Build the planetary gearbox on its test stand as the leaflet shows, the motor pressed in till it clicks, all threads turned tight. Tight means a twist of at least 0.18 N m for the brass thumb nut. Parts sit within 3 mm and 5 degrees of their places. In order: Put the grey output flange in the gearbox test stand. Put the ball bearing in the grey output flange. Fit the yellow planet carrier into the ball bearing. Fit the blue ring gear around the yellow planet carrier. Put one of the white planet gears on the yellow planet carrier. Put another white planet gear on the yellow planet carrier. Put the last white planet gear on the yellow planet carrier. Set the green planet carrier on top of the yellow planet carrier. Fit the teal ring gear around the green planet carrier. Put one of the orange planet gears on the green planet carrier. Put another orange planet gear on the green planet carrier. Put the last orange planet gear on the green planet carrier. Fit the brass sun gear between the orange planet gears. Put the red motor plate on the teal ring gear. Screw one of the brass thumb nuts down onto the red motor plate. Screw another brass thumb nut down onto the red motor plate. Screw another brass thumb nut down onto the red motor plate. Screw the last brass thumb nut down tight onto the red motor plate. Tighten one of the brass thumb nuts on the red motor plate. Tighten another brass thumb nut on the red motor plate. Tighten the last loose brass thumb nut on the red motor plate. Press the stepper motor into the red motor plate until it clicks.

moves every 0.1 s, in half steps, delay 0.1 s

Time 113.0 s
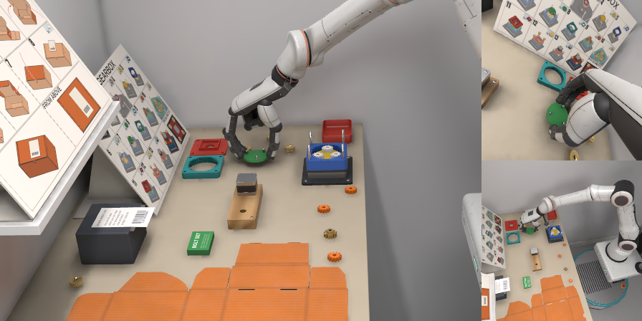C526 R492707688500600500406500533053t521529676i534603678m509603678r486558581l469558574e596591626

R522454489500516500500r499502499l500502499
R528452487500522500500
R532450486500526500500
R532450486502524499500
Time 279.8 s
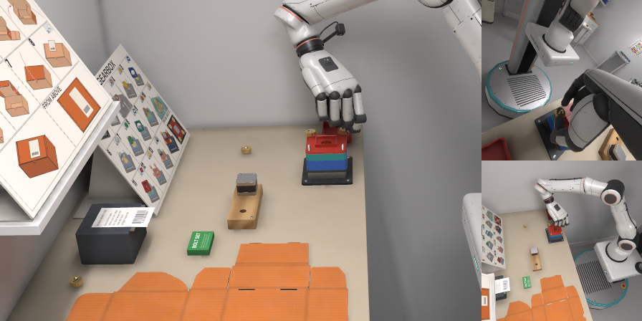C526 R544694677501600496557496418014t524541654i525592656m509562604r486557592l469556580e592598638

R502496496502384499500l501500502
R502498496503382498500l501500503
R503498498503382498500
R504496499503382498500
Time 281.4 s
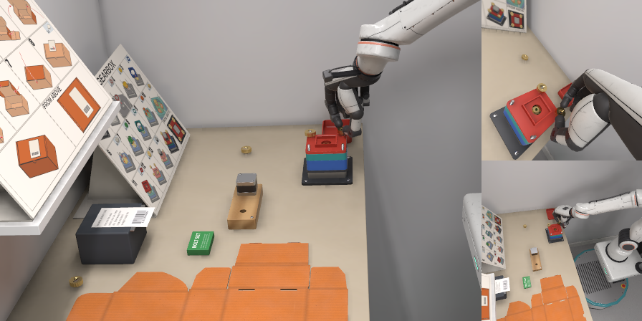C526 R545695678499600504467496594009t524544654i525586656m509562605r486557594l470556584e635579596

R500500497501578502500t500504499i500496499m500500495r500500496l500500496
R499500498500590500500i500497500m500500496r500501496
R498502497499596498500l501501498
R498502497499600498500t502504499i501497499m500500498r500501497l501501498
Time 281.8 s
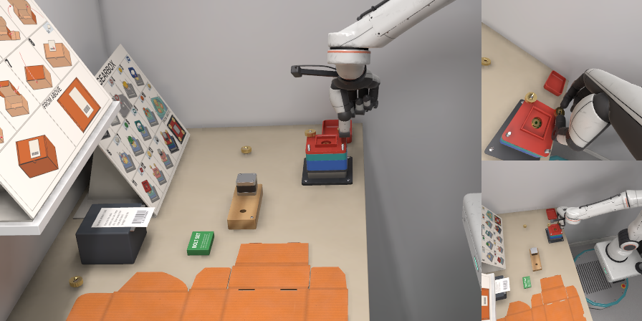C526 R546695678500600504524496597007t523545654i525584656m509562599r486558589l470556580e625579602

R496502498499608498500t502506499i500496499m500501497r499501497l500501498
R497502500498612497500t502506498m500501497r499501497l500501498
R497502500498614497500t502507498i501494498m500501497r499501497l500501498
R497504500497616500500t502508497i501493497m500500497r500501497l501501498
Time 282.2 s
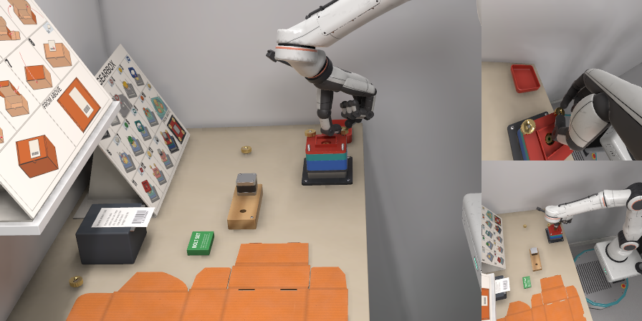C526 R545694677503600503587496549007t523545655i525584656m509563596r486559585l469558577e603585612

R497504500497618500500t502509497m500500497r500501497l501500498
R497504502497618500500i501492497m500500497r500501497l501500498
R497504502497618500500t502510496i501491496m500501497r500501497l500500498
R498504501497618502500
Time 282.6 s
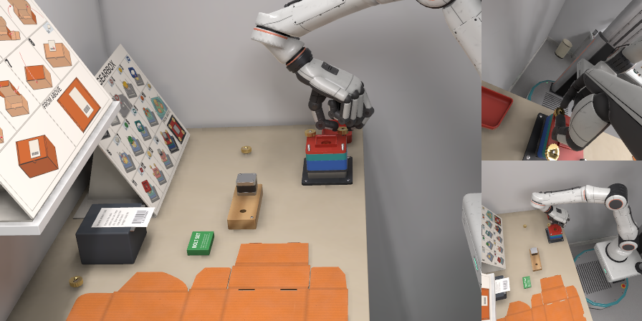C526 R544694676504600499593496463006t524546655i525585657m509563592r486559582l469558575e589595627

R500504503498614504500
R500504503498602504500t501507497i501493497m500500499r500501499l500501499
R501502502498560501500t500502499i500498499m500499500r499500500l501500500
R503500500498510501500t500499500i500501500m500500501r500500501l500500501
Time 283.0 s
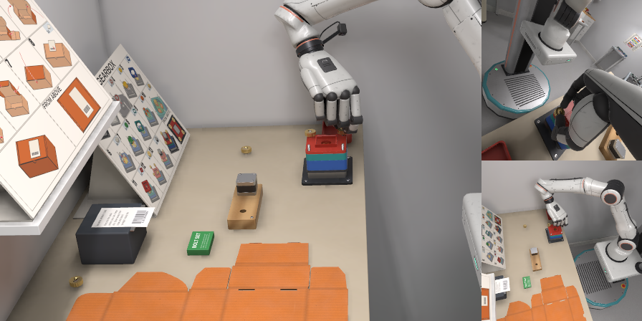C526 R543694677502600496540495408007t524546654i525585656m509564590r486560580l469559573e592598638

R503498500500454503500i500502500m500500501
R503494498500412503500t501498500i500503500
R502494496500392500500t500497500i500503500
R503496498502384499500t500496500i499505500m500499504r500499503l501498503
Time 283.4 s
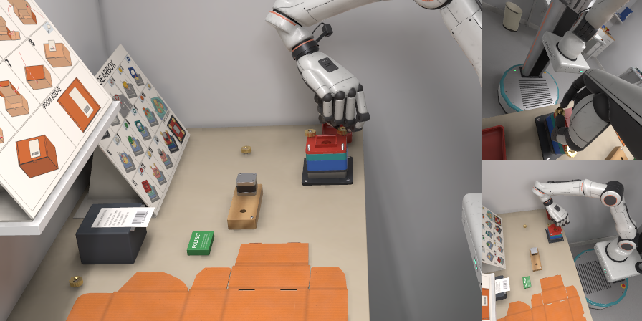C526 R544694677502600496573496432010t524544654i525587656m509564591r486560582l468559574e590598636

R503498498502382499500t500498500m500499508r500498506l501498504
R503498498502382499500m500500509r500499506
R504498499503382498500m500500508r500500505l500500502
R504496499503382498500m499499506r500501504l500500502
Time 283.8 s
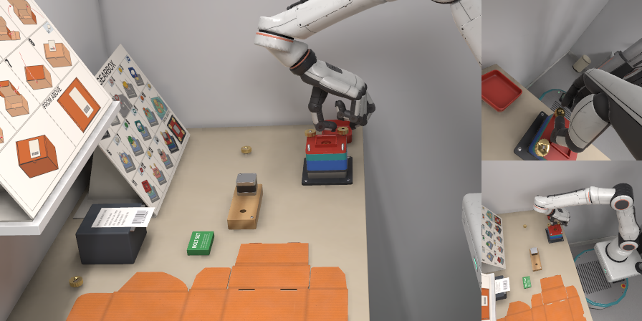C526 R545694677503600499599497514014t524541654i524591656m509563600r486558588l469557578e592592622

R503496500502384499500m499500503r500500503l500500502
R503496500503388500500m500500502r500500503l501500502
R503498500503394500500l501500502
R503500500501400502500r500499502l501500502
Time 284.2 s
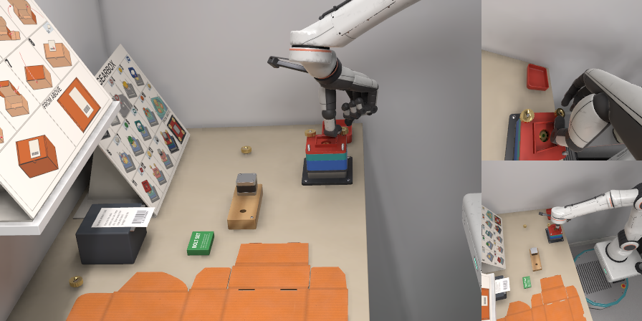C526 R545694678503600503554496584014t524542654i524592656m509562604r486559592l469557581e609582609

R501502502501406502500t500504500i500496500m500500501r500498502l501499504
R500500500501412504500t500505500i500495500
R502500499501416504500
R503500500501438504500t500498500i501495500
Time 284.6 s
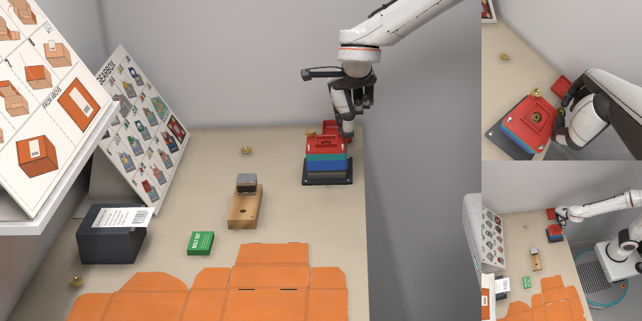C526 R545695678501600503486497599009t524544654i525588657m509562605r486557594l470556585e629579600

R501498502502470503500t500499499i500499499r500500499l500500499
Rt500501499i500497498m500500497r500501497l500500498
Rt500505499i500496498m500500496r500500496l500500496
Ri501496499m500500495r500500496
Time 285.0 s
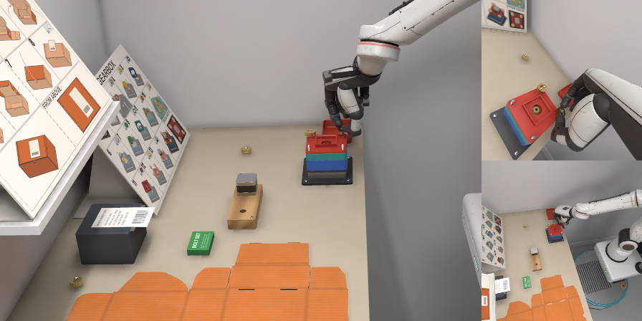C526 R545695678499600504466496594007t524545654i525585655m509562603r486557592l470556583e635579596

Rt501504499m500500495r500500496l501501496
Rt501505498i501495498m500500496r500500496l501501496
R502502499500518500500t501506498m500500496r499501496
R502502499500554500500t501507498i501494498m500500496r499501497l500501497
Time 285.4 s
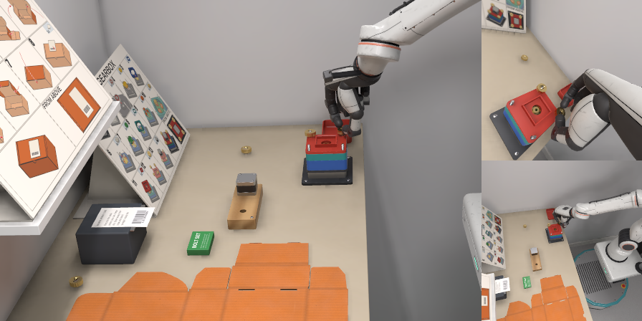C526 R545695678499600504468495595006t525546654i526585656m509562598r486557587l470557578e635579596

R502502499500578500500i501493498m500501496r499501497
R500502497500590500500t500508497i501492497m500501497r500501497l500501497
R500502497499596498500t500509496i501491496m500501497r500501497
R499502498498602497500t501510496m500501497l500501497
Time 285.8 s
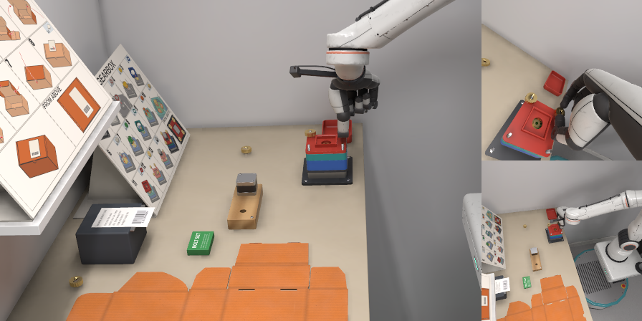C526 R545695678500600505526495596007t525545655i526584657m509563593r486558583l469558575e625579602

R499502498498608497500m500501497r500502498
R499502498497612500500
R499502498497614500500
R499502498497616500500r499502498
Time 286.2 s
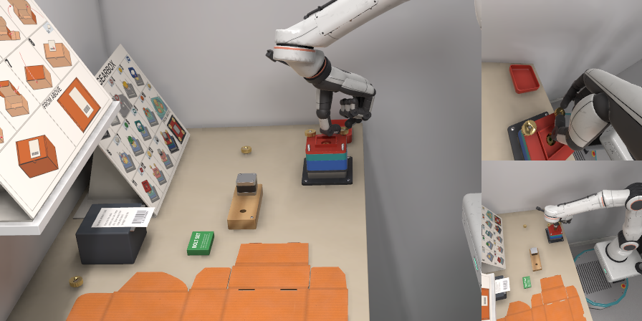C526 R545695677503600503589496546007t524545655i525584657m509564590r486560581l469559573e602585613

R497504500497616500500
R497504500497616500500
R497504500497616502500
R498504501497618502500
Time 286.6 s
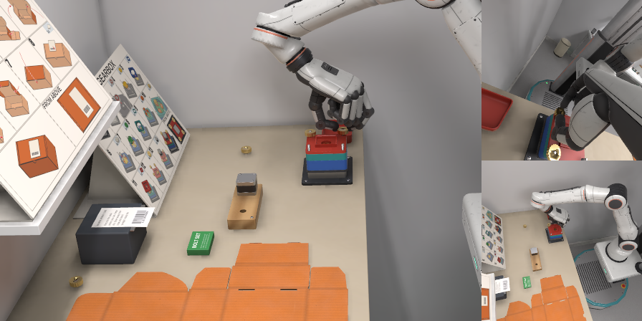C526 R544695677504600499592496461007t524546654i525585657m509564590r485561580l469559572e589595628

R498502501497614502500
R500502503497598502500t501507498i501494498
R501500502498556504500t500502500i500498500
R500498500500506503500t500499500i500501500
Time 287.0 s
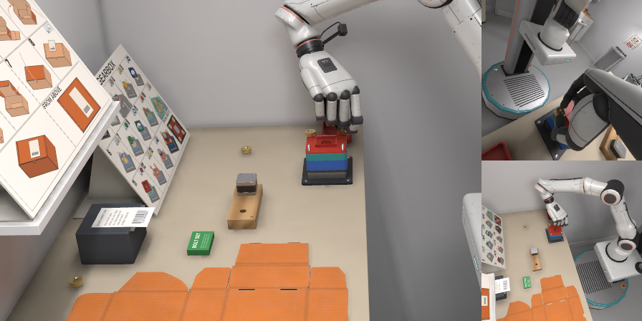C526 R544695677503600496539495408007t524546654i525585657m509564590r485561580l469559572e592599638

R502496499500448503500t501498500i500502500
R503496498500408503500t500497500i500503500
R502496496500390500500t500496500i499505500m500499502r500499502l500499502
R502496496502382499500i499505500m500499508r500500505l500499504
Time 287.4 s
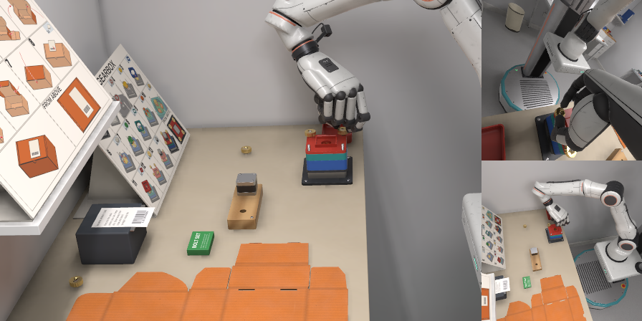C526 R544694677502600496575496434011t524544655i525587657m509564590r485561580l469559572e590598635

R503498498503382498500t500499500m500497510r500499506l501498504
R504496499503382498500m500498510r501495506l501498508
R504496499502382499500m499500507r500496506
R504496499502382499500m499501505r500499506l501499506
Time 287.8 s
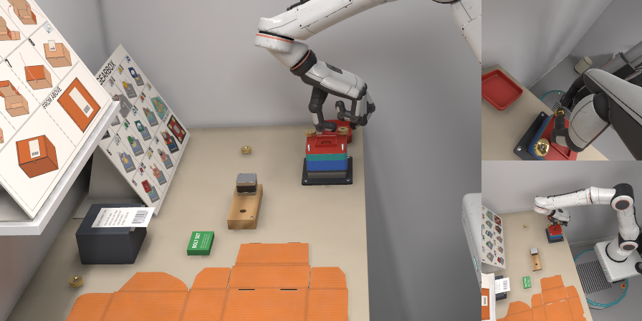C526 R545694677503600499598497517013t524542655i524592657m509561601r486557587l469556580e592592622

R503496500502386499500r500501505
R503496500503390500500m500500502r500500503l501500502
R503498500503396500500r500500502
R503502500501402502500
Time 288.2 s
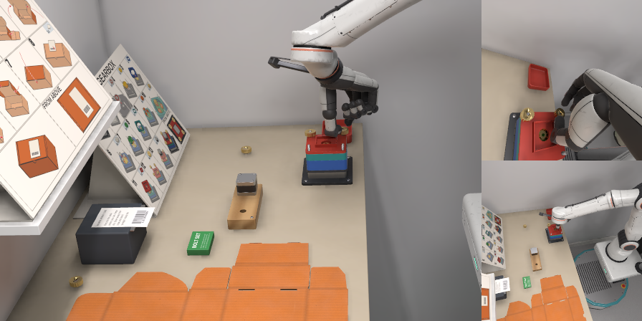C526 R545694678503600502552496586014t524542655i524592657m509561605r486557593l470556584e610582609

R501502502502408503500t500505500i501494500
R503500500502412503500
R502500499500414503500i501494500
R501500502500440503500t500499499i500499499
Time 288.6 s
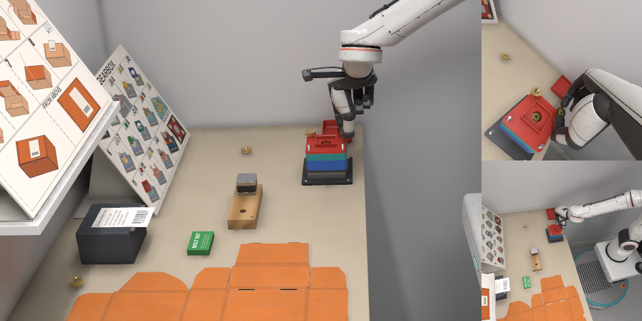C526 R545695678501600504485497599008t525545655i525588657m509561605r486557594l470556585e630579600

R502500503502474503500t500500499i500497498m500500499r500500499l500500499
R503500500502516503500t500501499m500500496r500500497l500500497
R500498497500558503500t500503499i500496499r500500496l500500496
R500500497501582502500m500500496r500500496
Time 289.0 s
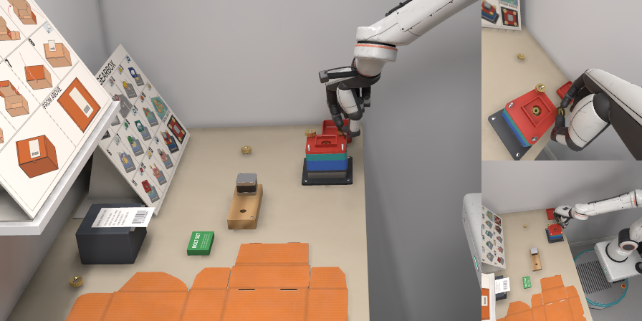C526 R545695678500600504477496597007t525545654i525586656m509561602r486557591l470556583e634579597

R499502498500592500500t500503499m500501497r500501497l501501497
R499502498499596498500t501504499i501497499m500501497r500501497
R498502497499602498500t501505499i500497499m500501497r500501497l501501498
R496502498499606498500t502507499i501496499m500500497r500501497l500501498
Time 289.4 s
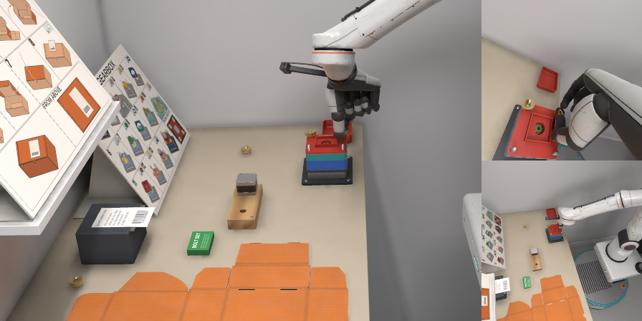C526 R546695678501600504545496589007t523545654i526584656m509562598r486558587l470557579e619580605

R496502498498612497500t502507498i501495498m500500497l500501498
R497504500496616498500t502508497i501494497m500500497r499501497l500500498
R497504500497618500500t502509497i501493497m500501497r499501497l500500498
R497504502497618500500i501492497m500501497l500501498
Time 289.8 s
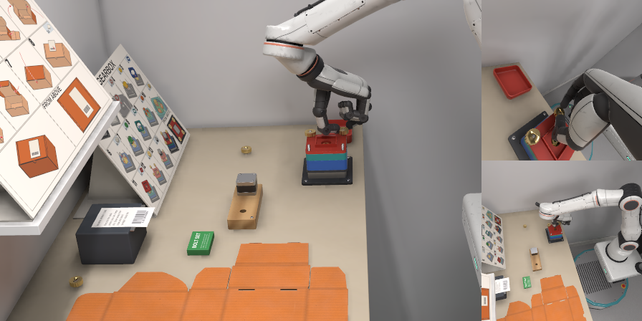C526 R545695677504600502597496524006t523546655i525584656m509563594r486559584l469558576e597588616

R497504502497618500500t502510496m500501497r500502497l500501498
R498506501496618501500t503510496i502491496l501501498
R500506503497616502500
R501504504497616502500m500500498r500501498l500500498
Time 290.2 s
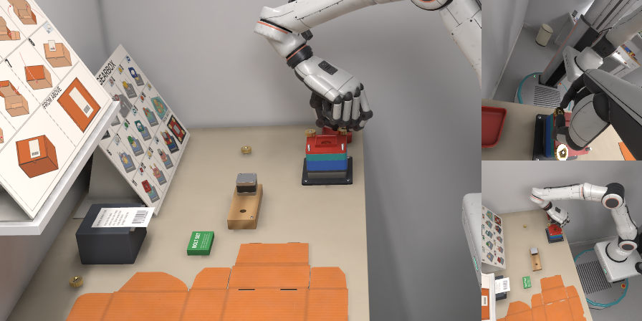C526 R544695676504600498580496440007t524546655i526585657m509564591r486560581l469559574e588597631

R501504504498594501500t501506498i500494498m500500499r500500499l500500499
R502502503500552503500t500501500i500499500m500500501r500500501l500500501
R504500499498500504500t500499500i500501500m500500501
R504498499498444504500t500498500i500502500r500500501
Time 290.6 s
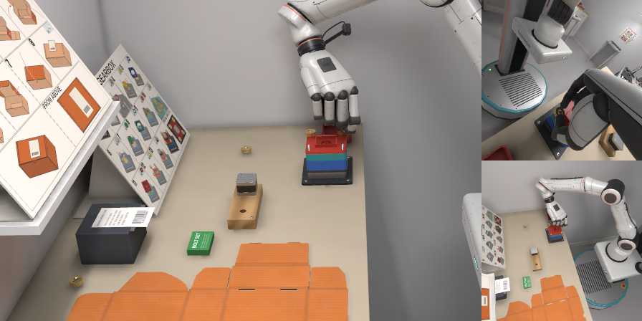C526 R543695677502600496538496408007t524546655i526585657m509564591r486560581l469559573e593598638

R503496498500406503500t501497500i500503500
R502496496500388500500t500497500i499503500
R503496498502382499500t500497500i499505500m500499506r500499503l500499502
R503498498503380498500m500498510l501497507
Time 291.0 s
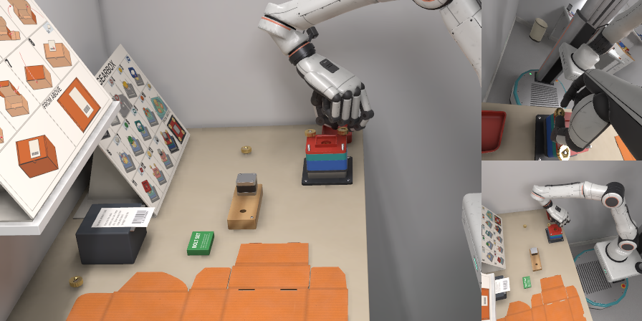C526 R544694677502600497589496454012t524543655i525588657m509564591r486560582l469559574e589597633

R503498498503382498500t500499500m500498510r500496506l501498505
R504498499503384498500m500500508r500497506l500500504
R503496500502384499500r500498505l500500502
R503496500502384499500m500500503l500500502
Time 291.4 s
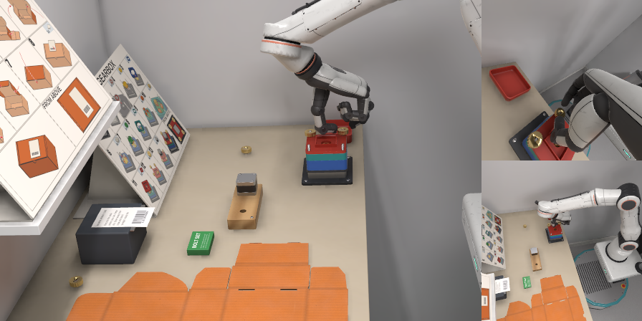C526 R545695677504600501592496540014t524541655i525592657m509562603r486557589l469557580e596589618

R503496500503388500500r500500503l501500502
R503498500501396502500r500500503l501500502
R503500500501402502500
R503502500501406502500t500505500i500495500r500501502l501499502
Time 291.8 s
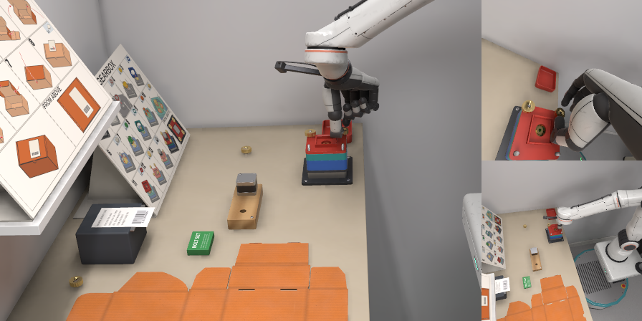C526 R545695678502600503533497594014t524541655i525592657m509561605r486556592l469557583e616581606

R502500499502414503500
R500500500502418503500i500495500
R501500502502442503500t500498499i500499499
Rt500500499i500498499m500500499r500500499l500500499
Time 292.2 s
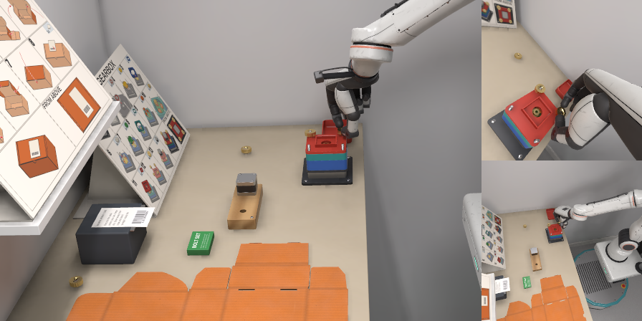C526 R545695678500600504471496596008t524545655i525587657m509561605r486557594l470556585e633579598

R502498499500520503500t501501498i501497498m500500497r500500496l500500497
R500498497498560501500t501504499i501496499m500500496l500500496
R499500498500584500500m500500495r500500496l500500496
R499502498502594499500t500503500i500497499m500500496r499501496l500501497
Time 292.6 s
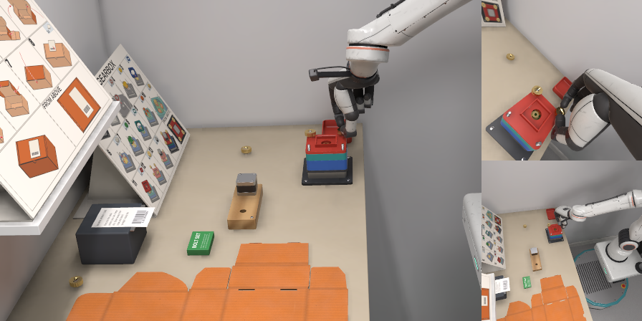C526 R545695678500600504494496600006t525546653i526586656m509561601r486557590l470556581e632579598

R499502498500598497500t500504499i500496498m500500496l500501497
R499502498499602498500t500505499m500501497r500501497
R499502498499608498500t501506498i501495498m500501497r500501497l501501498
R499504498498612497500t501507498i501494498m500501497r500501497l501501498
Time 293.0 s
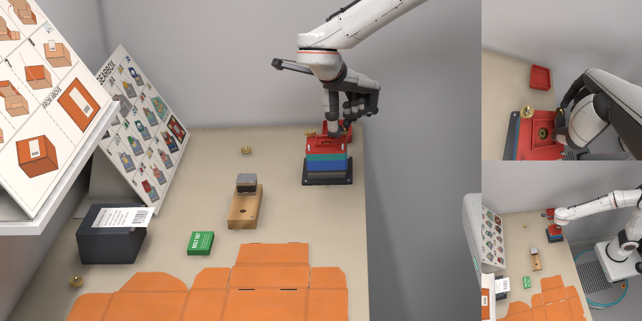C526 R545695677502600504564496576007t524545654i525585656m509562596r486558586l469557578e612582607

R497504500496616498500t501508497m500501497r500501497l501501498
R497504500497616500500t501509497i501493497m500501497r500501497l500500498
R497504500497618500500i502492497m500500497l500500498
R497504500497618500500t502510496i502491496m500500497r499501497l500501498
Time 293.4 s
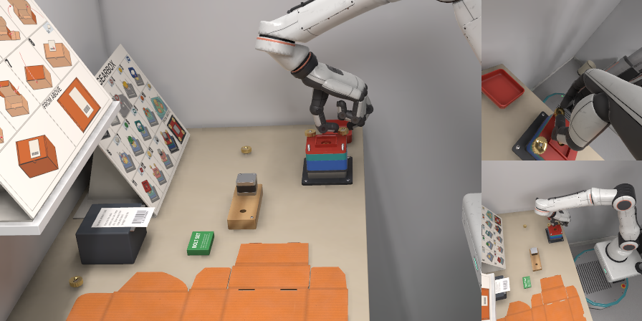C526 R545695677504600501600496501007t524546655i525585656m509563593r486559583l469558575e593591621

R498504501498618501500
R500504503497616502500m500501498r499502498l500501498
R500504503497614502500
R501504504497590502500t500505498i500495498r500500499
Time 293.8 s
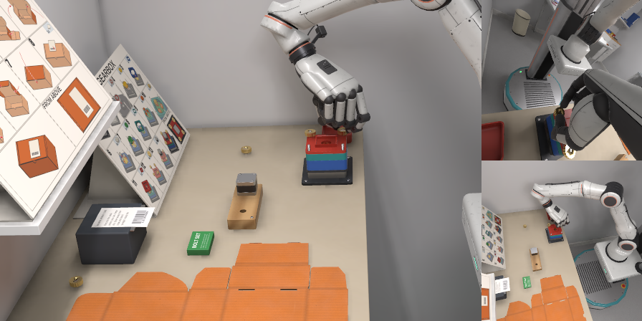C526 R544695677504600497564495423007t525546654i526585656m509564590r485561580l469559573e589599635

R501502502498548504500t500501500i500499500m500499501r500499501l500500501
R503500500t500499500i500501500
Rt500498500i500502500
Rt500497500i500503500
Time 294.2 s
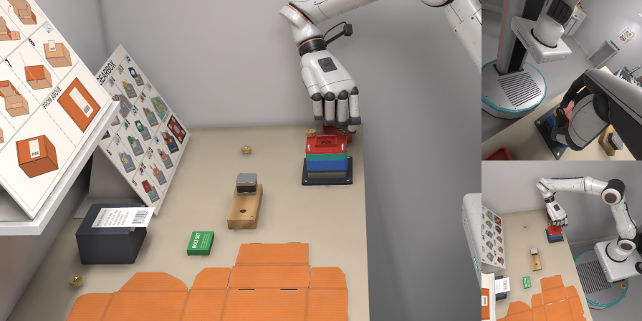C526 R543695677502600496537495407007t525545654i525585656m509563590r485560581l468559573e593598639

Rt500496500i500503500
Ri499504500m500499507r500497504l501499502
Rt500499500m500499508r501496505l502496505
R502498499500496500500m500500509r500498509l501498504
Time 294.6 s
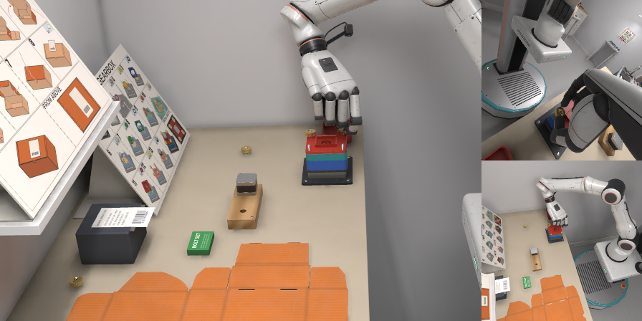C526 R543695677501600495537495407013t524542654i525590656m509562594r486558583l468559575e593598639

R503496498500460500500i500501500m499500508l501498507
R503494498500418500500m499500506r500501505
R501494494502394499500r500500503l501499505
R502498496502386499500m500500502r500500503
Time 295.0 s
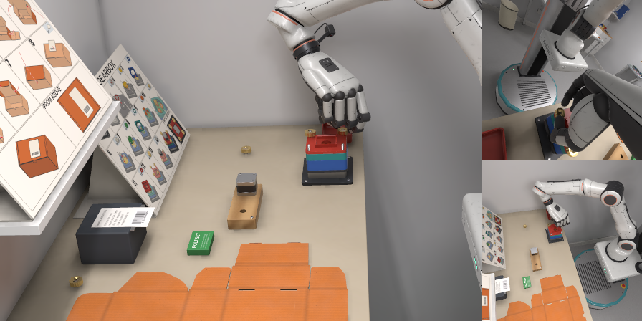C526 R544694677502600496571496430013t524542654i525592657m508562604r486557591l469556582e591598636

R503498498502382499500
R503498498503382498500l500500501
R503496498503382498500
R503496500503384498500
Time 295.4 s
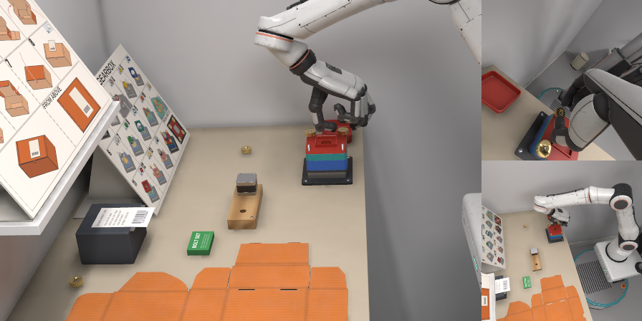C526 R545695677503600499599497510013t524542654i525592657m509561605r486557594l470555584e592592623

R504496502502384499500
R503496500503384500500
R503498500503392500500
R502500499501400502500
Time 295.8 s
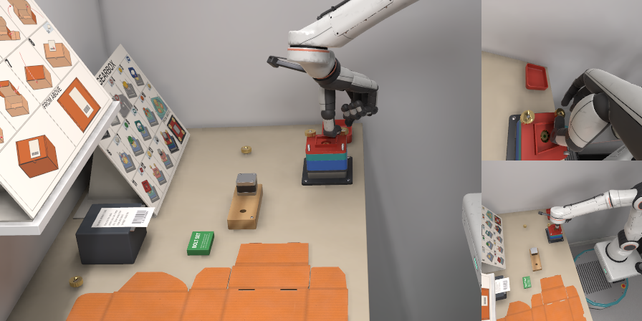C526 R545695678503600502556496583013t524542654i525592657m509561605r486557594l469555585e608583609

R503500500501406502500t500503500i500497500
R503500500502410503500t500505500i500495500
R502500499501412504500
R500500500501430504500t500498500i501495500
